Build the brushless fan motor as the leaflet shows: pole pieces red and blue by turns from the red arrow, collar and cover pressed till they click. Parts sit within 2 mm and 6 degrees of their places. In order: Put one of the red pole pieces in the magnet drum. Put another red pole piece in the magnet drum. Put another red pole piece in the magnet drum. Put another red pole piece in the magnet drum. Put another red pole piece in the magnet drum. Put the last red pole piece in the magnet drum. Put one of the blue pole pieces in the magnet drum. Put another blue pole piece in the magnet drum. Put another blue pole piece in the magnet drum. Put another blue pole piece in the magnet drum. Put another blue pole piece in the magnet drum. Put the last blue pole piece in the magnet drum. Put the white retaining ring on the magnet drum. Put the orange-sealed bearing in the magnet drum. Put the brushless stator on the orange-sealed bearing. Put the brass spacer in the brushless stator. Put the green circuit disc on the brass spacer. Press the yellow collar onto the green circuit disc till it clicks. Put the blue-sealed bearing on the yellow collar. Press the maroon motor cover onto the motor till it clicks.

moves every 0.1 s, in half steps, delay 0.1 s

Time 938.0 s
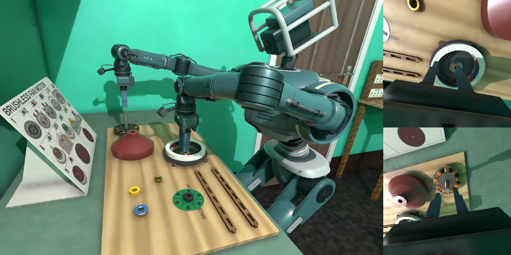C522 R431569477500600500468500595031e489529522 L497585417500600501468499595042e539518352

R500506500 L482496393e543504445
L483502395e541504452
R500502500 L482504393
L483508395497500499500
L483512395
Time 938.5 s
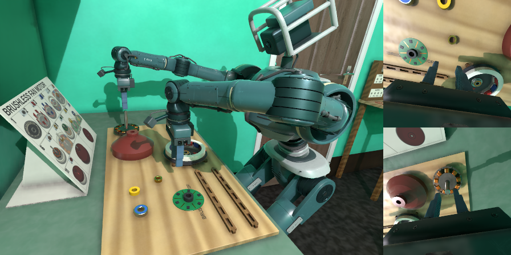C522 R431570477500600500468500595031e489529522 L493584392500600501468499595042e548520341

L482514400
L484512410
L488510432
L494508457
L497504482
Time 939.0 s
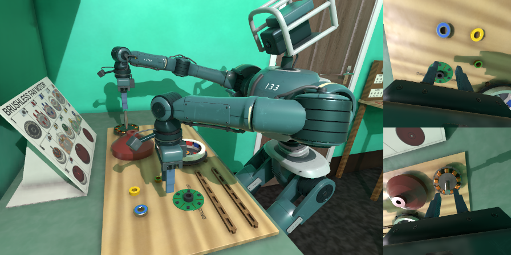C522 R430570477500600500468500595031e489529522 L488587367500600501468499595042e556525333

hold
hold
hold
hold
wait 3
R501512502
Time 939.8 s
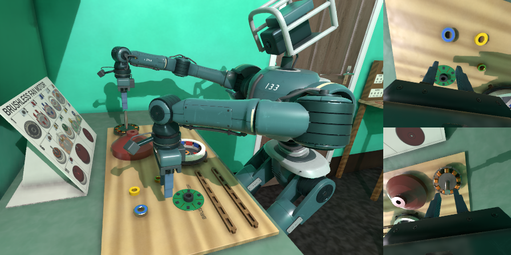C522 R430570477500600500468500595031e489529522 L488587365500600501468500595042e556526333

R501526504
R501536504
R500536500
R500532500
R500526500
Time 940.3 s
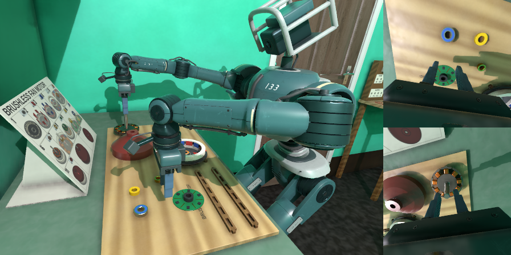C522 R431577477500600500468500595031e489533524 L488587365500600501468500595042e556526333

R500516500
R500510500
hold
hold
R500500500500500500469
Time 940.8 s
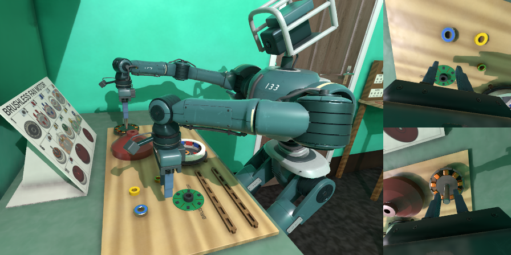C522 R431581477500600500468500595031e489534524 L488587365500600501468500595042e556526333

hold
hold
hold
hold
hold
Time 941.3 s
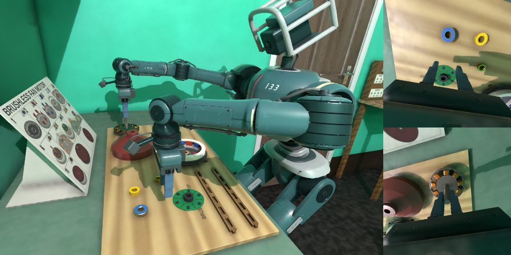C522 R431581477500600500468500595014e489534524 L488587365500600501468500595042e556526333

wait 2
R500486500
R502470499
R509452495
R520442486
R542440471
R562444456
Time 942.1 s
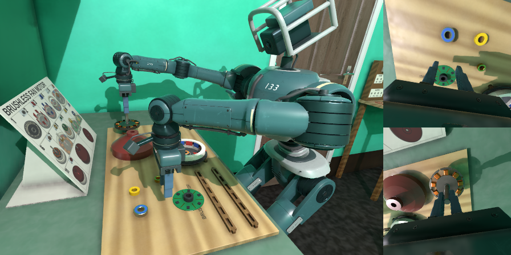C522 R434572475500600500468500595014e489530524 L488587365500600501468500595042e556526333

R579456448e507476508
R585468443e505480502
R588478440e503484497
R590484439
R590490439
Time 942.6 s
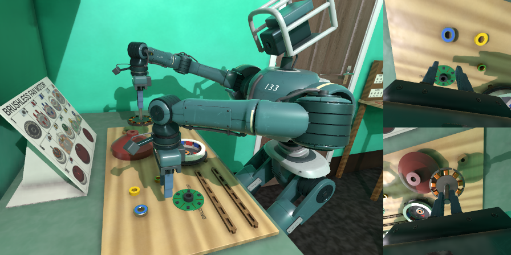C522 R455564461499600500468500595014e490525525 L488587365500600501468500595042e556526333

R590492439502500499500
R589496437
R589500437
R588506440
R586510441e495490455
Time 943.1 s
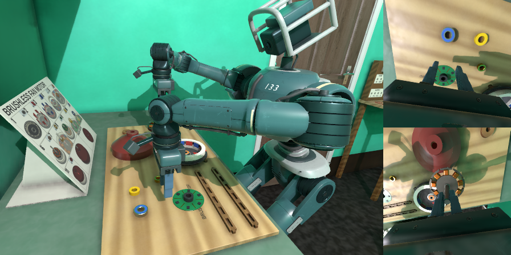C522 R476564446499600500468499595014e489524518 L488587365500600501468500595042e556526333

R583516442e496492450
R576520447e497496448
R556526463e497504458
R533526479e497508475 L501498502
R513522490e498508488
